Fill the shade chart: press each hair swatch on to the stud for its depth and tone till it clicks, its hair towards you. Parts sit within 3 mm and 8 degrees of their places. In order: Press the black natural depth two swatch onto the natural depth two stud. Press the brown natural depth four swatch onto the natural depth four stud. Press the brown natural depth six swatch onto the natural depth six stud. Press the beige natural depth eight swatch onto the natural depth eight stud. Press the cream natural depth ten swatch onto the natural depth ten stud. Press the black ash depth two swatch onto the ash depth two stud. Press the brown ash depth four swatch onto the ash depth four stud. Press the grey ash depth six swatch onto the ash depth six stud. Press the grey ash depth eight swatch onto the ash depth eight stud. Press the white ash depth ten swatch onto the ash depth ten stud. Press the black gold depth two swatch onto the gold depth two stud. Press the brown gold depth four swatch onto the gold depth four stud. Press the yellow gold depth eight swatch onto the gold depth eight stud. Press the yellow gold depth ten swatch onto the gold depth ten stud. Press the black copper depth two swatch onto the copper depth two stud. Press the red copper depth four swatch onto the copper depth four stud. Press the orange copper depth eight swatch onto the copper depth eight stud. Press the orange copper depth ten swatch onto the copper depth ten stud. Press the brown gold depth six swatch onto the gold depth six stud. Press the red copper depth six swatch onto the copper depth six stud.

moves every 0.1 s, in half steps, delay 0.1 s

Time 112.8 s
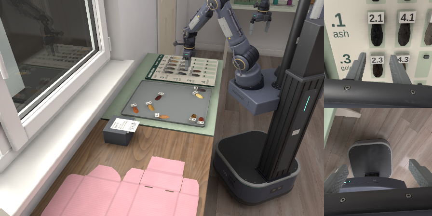C535 R658647669500600500594500535110e721566628 L539690626500600501537500593042e568575581

L428500395499526502500
L426500395499528502500
L426498395498528499500
L427498393498528499500
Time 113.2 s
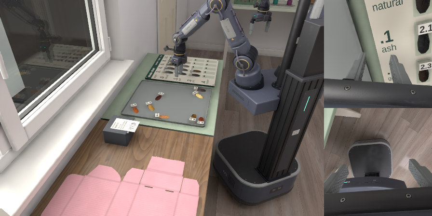C535 R658647669500600500594500535110e721566628 L524690603500600501555500584042e567575572

L427498393499528502500
L427498393499528502500
L429498393500528500500
L427500393500528500500
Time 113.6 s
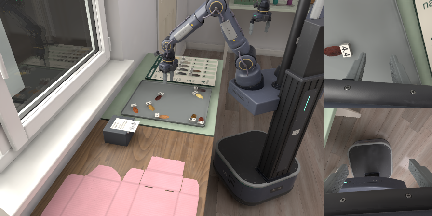C535 R658647669500600500594500535110e721566628 L507690580500600500571500571042e564577567

L428498395499528502500
L428500395499526502500
L429502398499526502500
L440506409499524502500
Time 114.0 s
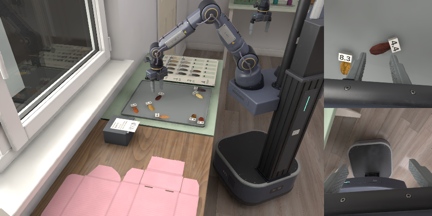C535 R657647669500600500594500535110e721566628 L491690557500600500583500555042e556584562

L455506430499518502500
L472504456499512502500
L486504477
L495502491500502500500
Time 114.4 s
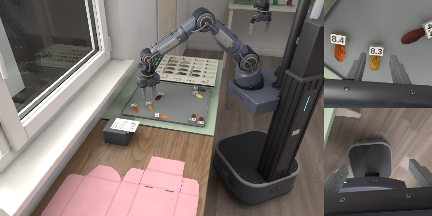C535 R657647669500600500594500535110e721566628 L482692544500600500589500545042e549592556

hold
hold
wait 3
L504496502
hold
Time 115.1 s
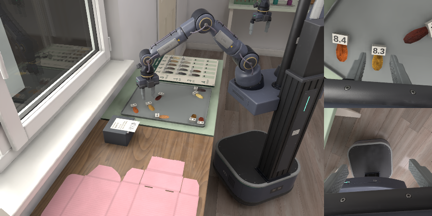C535 R657647669500600500594500535110e721566628 L482692544500600500590500544042e548593556

hold
hold
L503512499
L503528499
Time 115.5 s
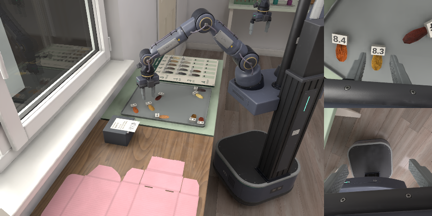C535 R657647669500600500594500535110e721566628 L482692544500600500590500544042e548593556

L501538498
L501538498
L503530499
L503522499499500502480
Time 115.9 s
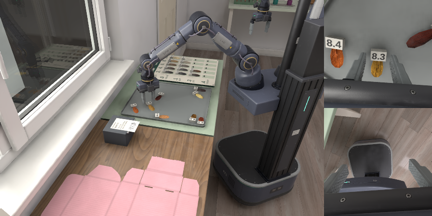C535 R657647669500600500594500535110e721566628 L482700544500600500590500544042e545596555

L500510500
L502502501500500500500
hold
hold
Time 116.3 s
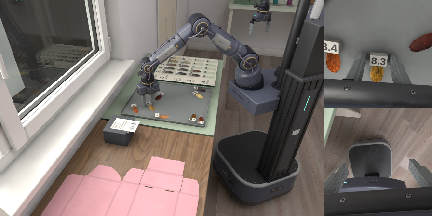C535 R657647669500600500594500535110e721566628 L482703544500600500590500544042e544598555

hold
L503494499
L503482499
L502466501500500500490
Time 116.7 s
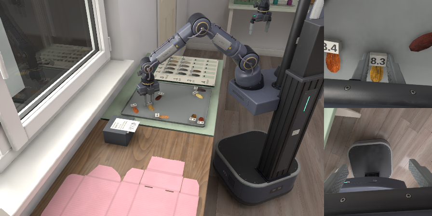C535 R657647669500600500594500535110e721566628 L482703544500600500590500544029e544598555

L504448506500498500500
L512440513500496500500
L524454536500492500500
L540476561500488500500e532464517
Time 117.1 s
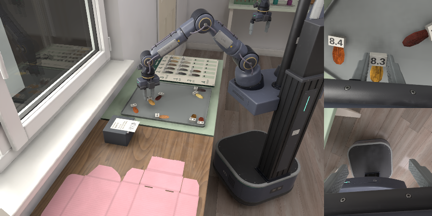C535 R657647669500600500594500535110e721566628 L483693546500600500589500546029e548592557

L552492584500484500500
L563496601500480500500
L567498607500480500500
L567498607501480498500
